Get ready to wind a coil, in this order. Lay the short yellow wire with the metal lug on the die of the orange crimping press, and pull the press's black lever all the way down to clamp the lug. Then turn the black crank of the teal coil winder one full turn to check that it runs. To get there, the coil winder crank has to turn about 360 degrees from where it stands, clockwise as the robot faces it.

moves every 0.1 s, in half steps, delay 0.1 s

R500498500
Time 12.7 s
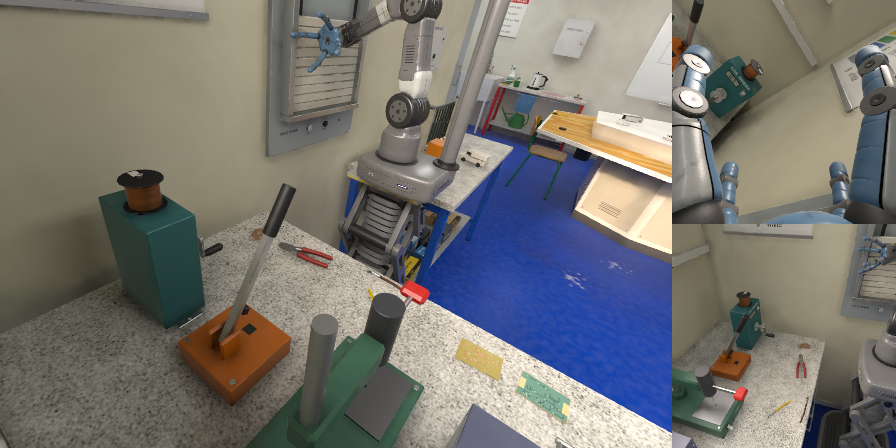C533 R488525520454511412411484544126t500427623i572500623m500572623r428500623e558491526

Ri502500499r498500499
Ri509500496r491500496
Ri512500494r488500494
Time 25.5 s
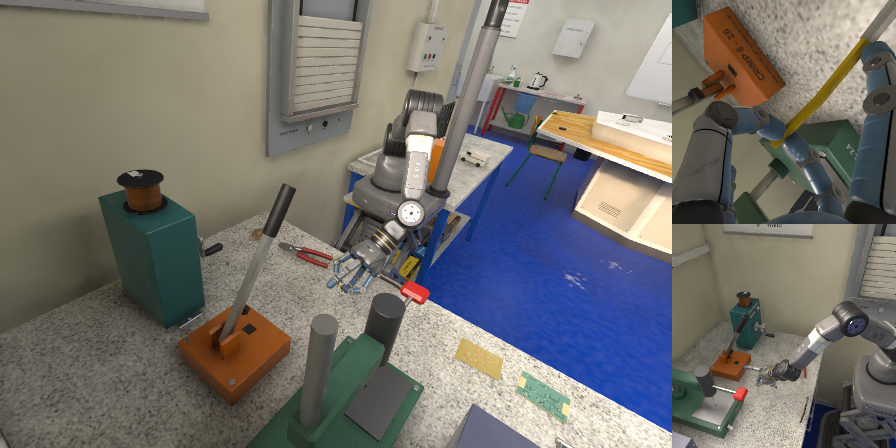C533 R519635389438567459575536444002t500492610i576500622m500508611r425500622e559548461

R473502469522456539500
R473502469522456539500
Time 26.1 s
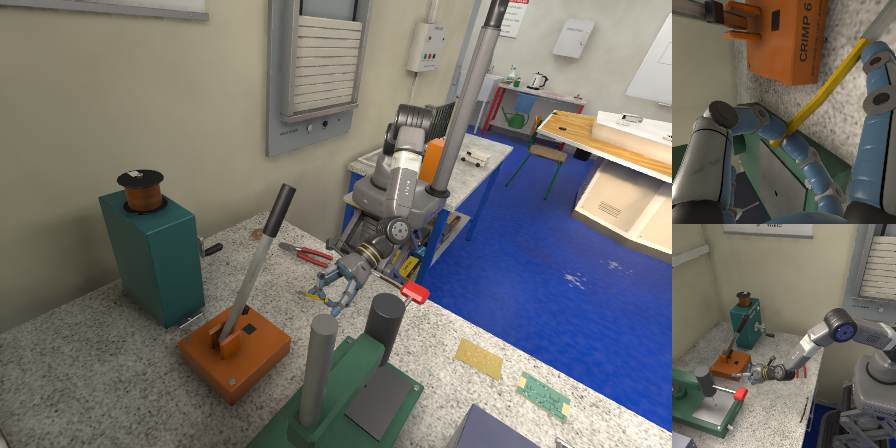C533 R511637379437553443568573491002t500492610i576500622m500508611r425500622e555555458

R473502471518462540500
R476502474515468537500
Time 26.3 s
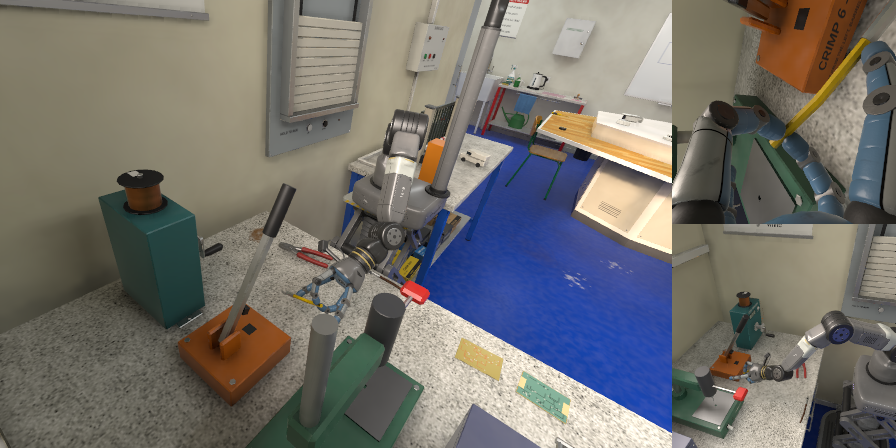C533 R507637374438546436553584509002t500492610i576500622m500508611r425500622e551560456

R478500480512476530500
R487498487506486517500
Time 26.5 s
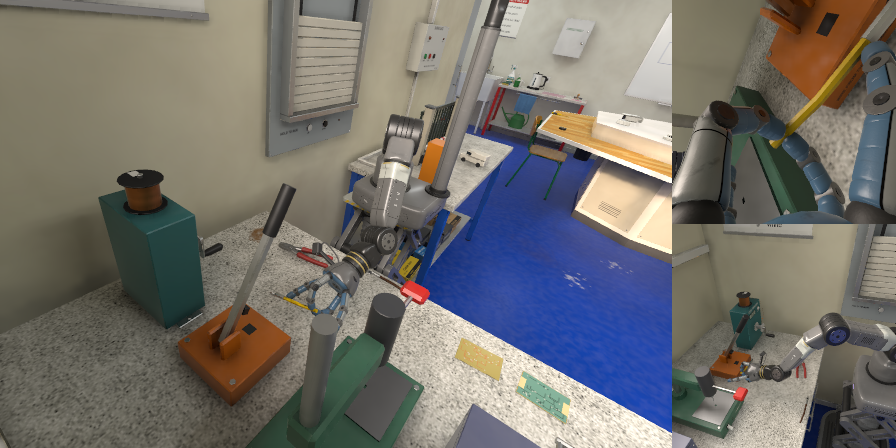C533 R505638372439542433542589518002t500492610i576500622m500508611r425500622e550562456

R495498497
R499498503
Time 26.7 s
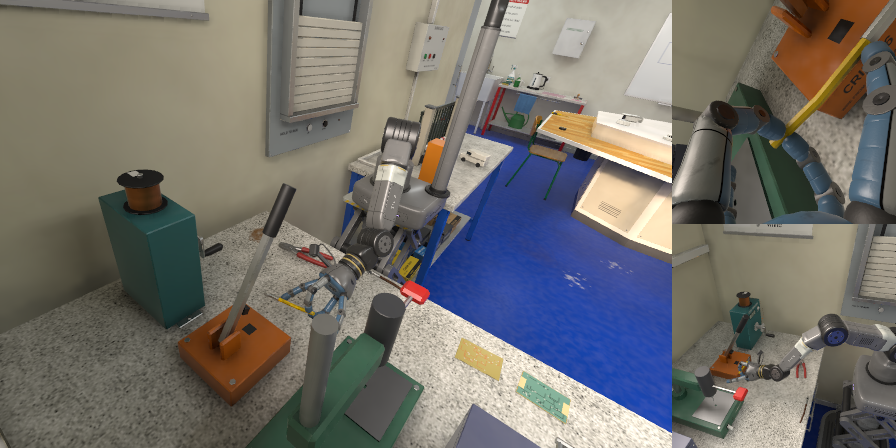C533 R505638371440541431539590520002t500492610i576500622m500508611r425500622e549563456

hold
R498496501
R490502491
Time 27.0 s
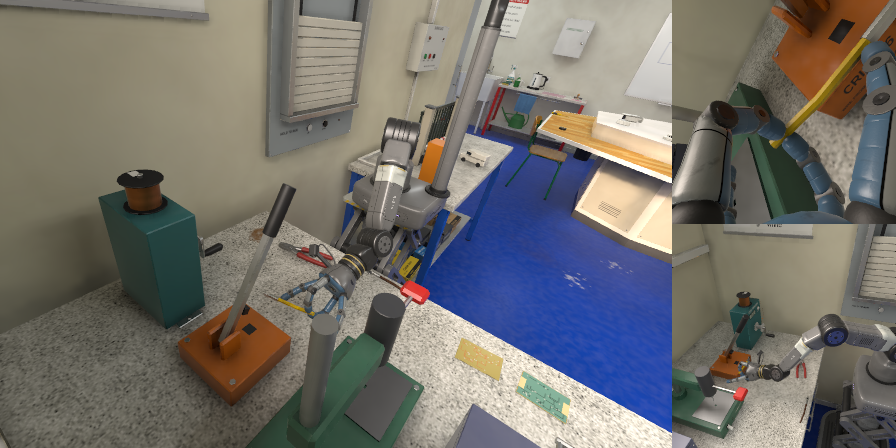C533 R505638371440541431539590520002t500492610i576500622m500508611r425500622e549563456

R480508479
R470514468
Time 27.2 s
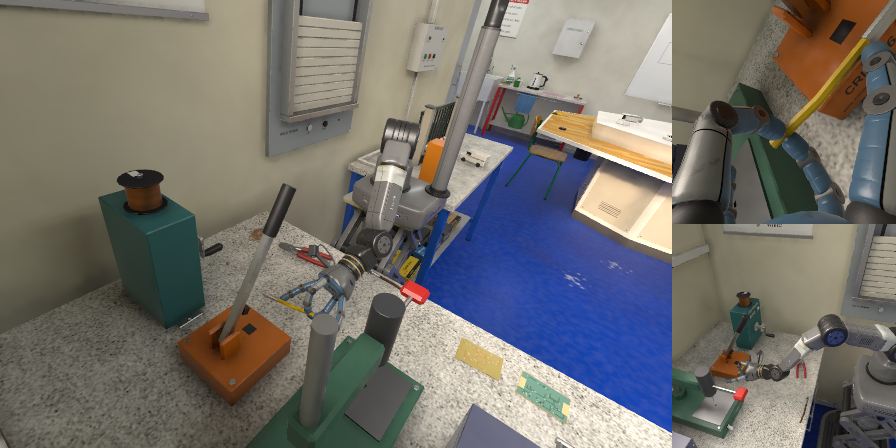C533 R503639369440541431539590519002t500492610i576500622m500508611r425500622e548566455

R466516463
R470516468
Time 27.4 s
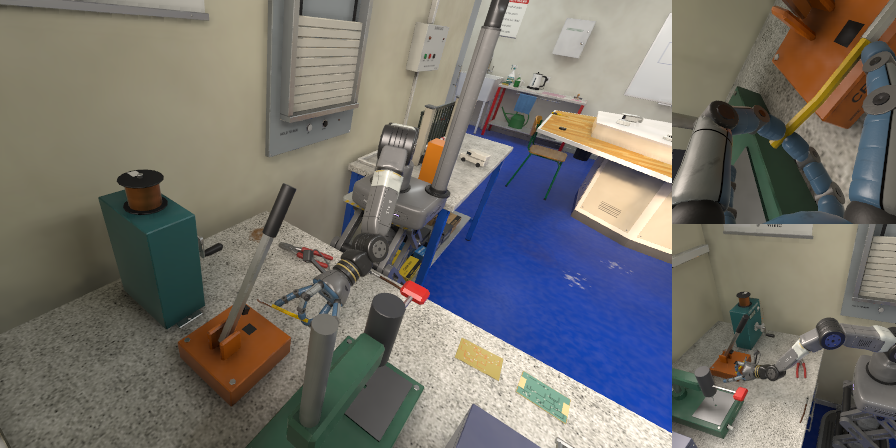C533 R501640366440541432539590519002t500492610i576500622m500508611r425500622e547569454

R477516476
R487514486
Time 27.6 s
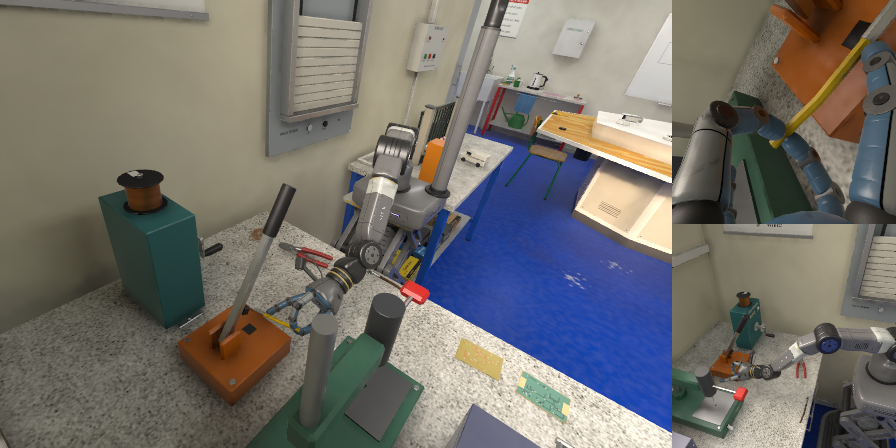C533 R497643361440541431539590519002t500492610i576500622m500508611r425500622e545578453

R493514492
R494512496500500500500
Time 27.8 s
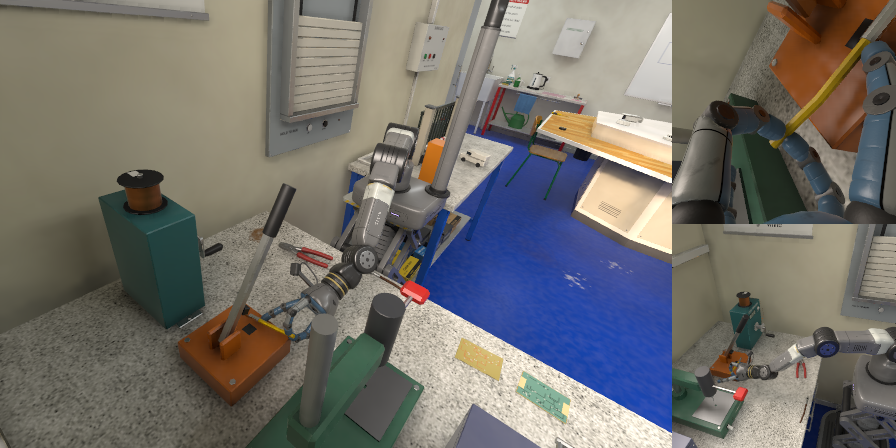C533 R496644360440541431539590519002t500492610i576500622m500508611r425500622e545580453

R495510497
R498504501
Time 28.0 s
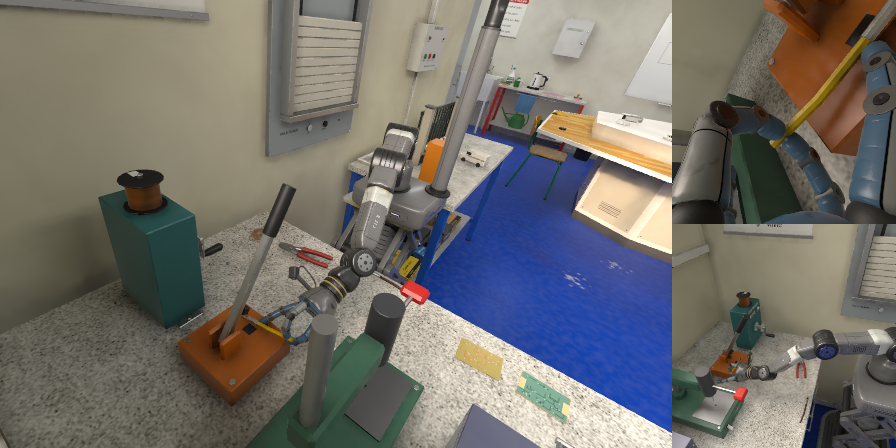C533 R495646359440541431539590520002t500492610i576500622m500508611r425500622e545584453

Rt500503498m500493495
Rt500501499m500497498
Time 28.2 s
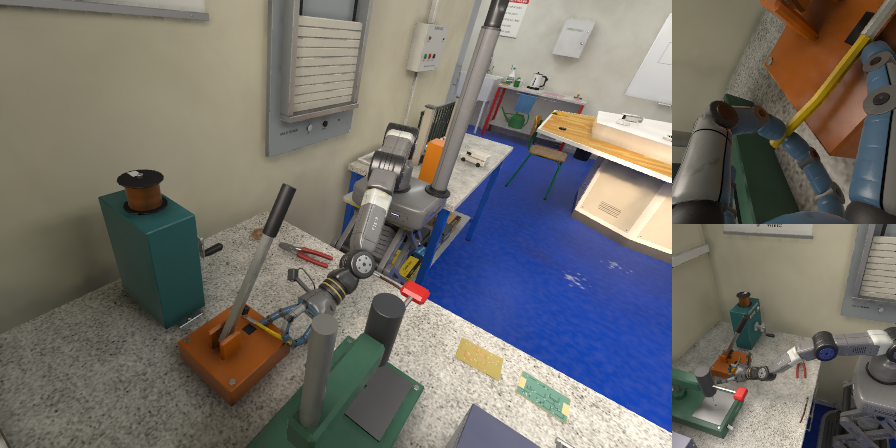C533 R495647359440541431539590520002t500492610i576500622m500508611r425500622e545584453

Rt500499500m500501500
Rt500497500m500503500
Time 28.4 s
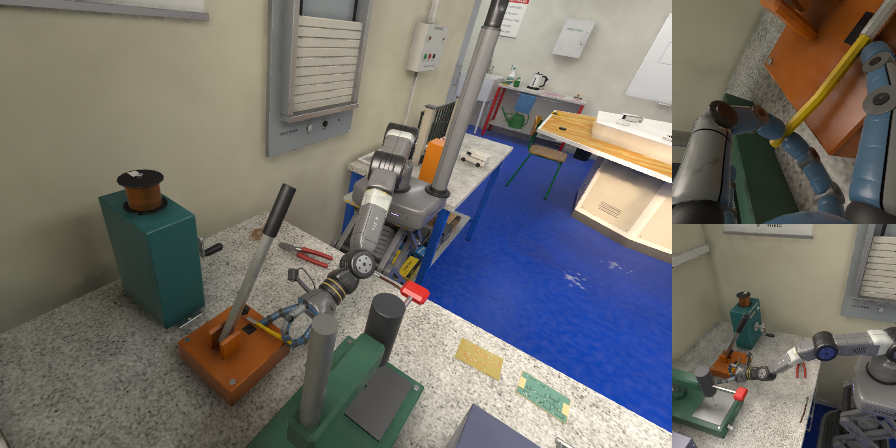C533 R495647359440541431539590520004t500491611i576500622m500508611r425500622e545584453

Rt500495500m500505500
hold
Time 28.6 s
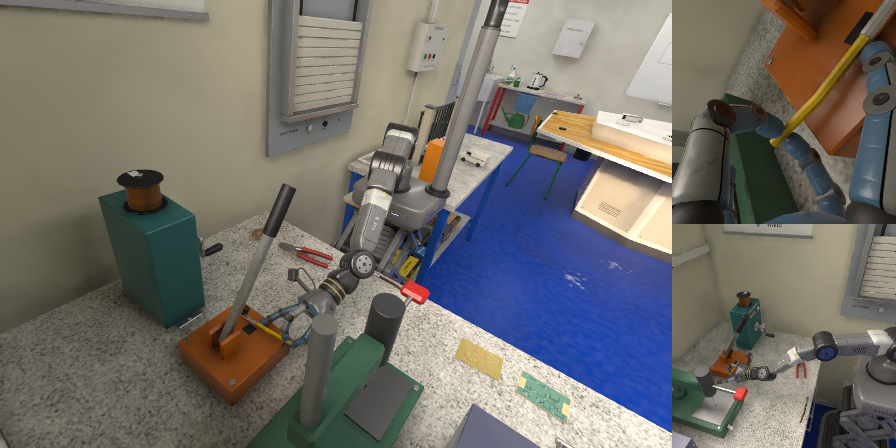C533 R495647359440541431539590520008t500489611i576500622m500510611r425500622e545584453

Ri502500499m500504500r499500499
Rm500502500
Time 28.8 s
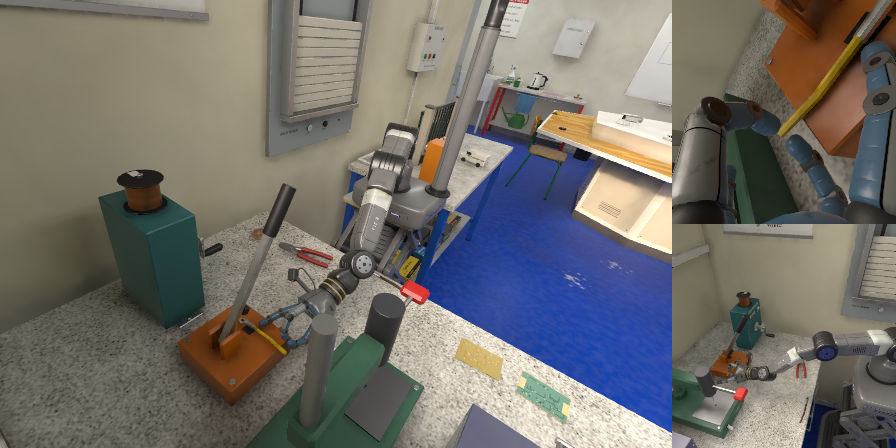C533 R495647359440541431539590520013t500486611i576500622m500513611r425500621e545584453

Rt500496500i505500497m500505500r495500498
R508494510t500493500i510500494m500508500r491500495
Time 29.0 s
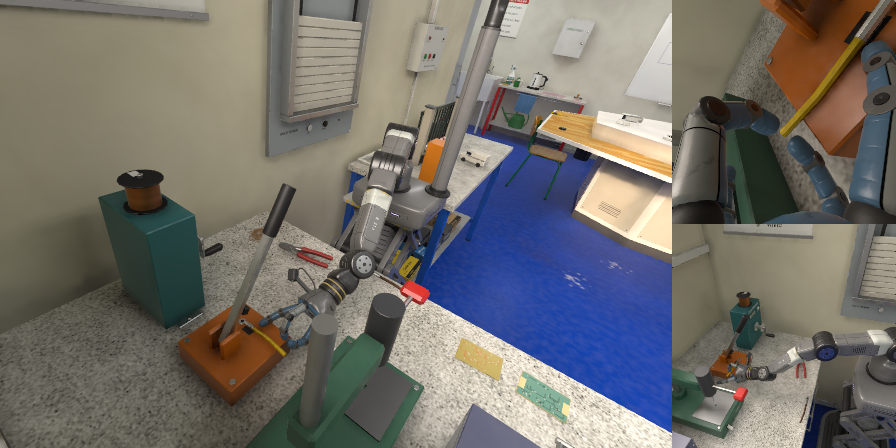C533 R495647359440541431539590520016t500485611i576500621m500514611r423500621e545584453

R515486520t500493500i512500494r486500492
R522468528497502492500i517500489
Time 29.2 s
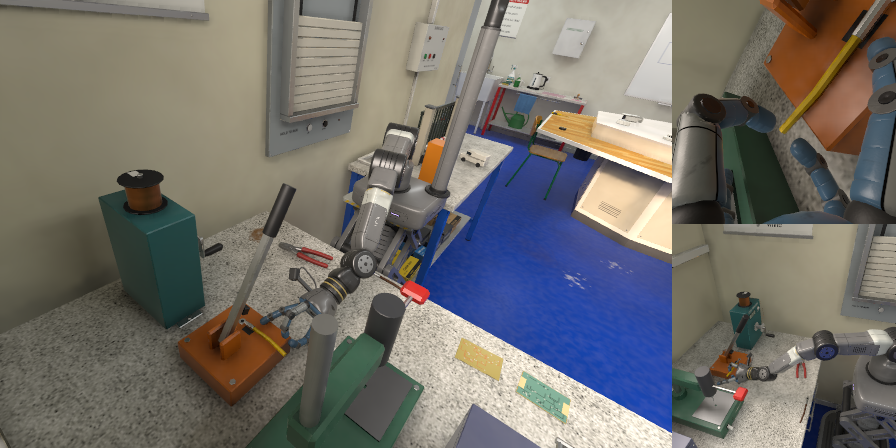C533 R497646361440541431539590520026t500480611i584500617m500519611r416500617e545581453

R525452532497502486500r489500492
R522448528501502483500i506500495r493500495
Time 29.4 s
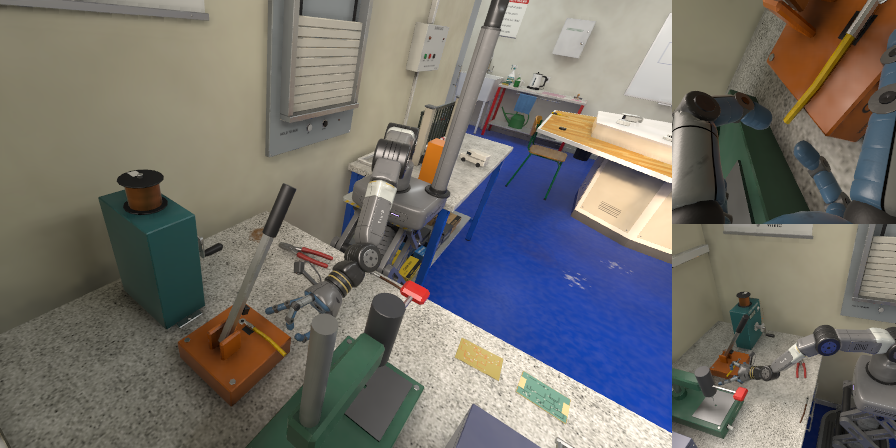C533 R499643363441543432542589519029t500479611i591500613m500521611r411500614e546576453

R515450525501504483500i503500497
R507466515500502487500r497500498
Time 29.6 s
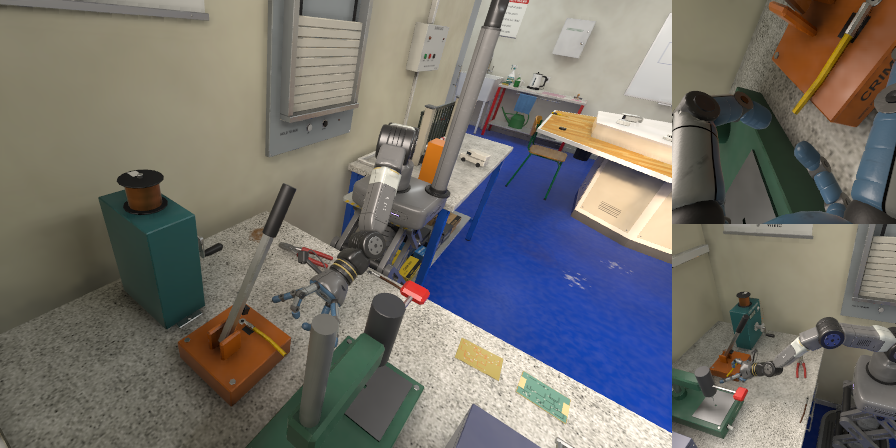C533 R501637366443547432549585518030t500478611i595500610m500521611r405500610e547564456

R502484506
hold
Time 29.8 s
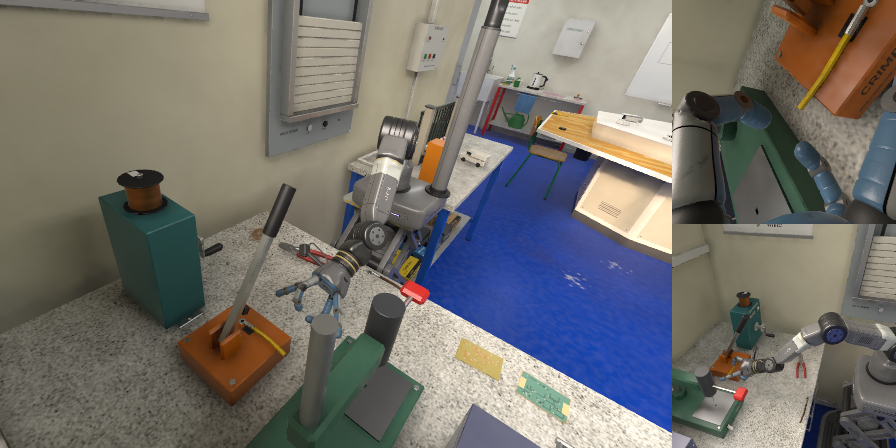C533 R502635367445549432551584518030t500478611i596500609m500521611r404500609e547563456

hold
Rt500499502i499500501m500502502r501500501
Rt500489509i494500505m500511509r506500505
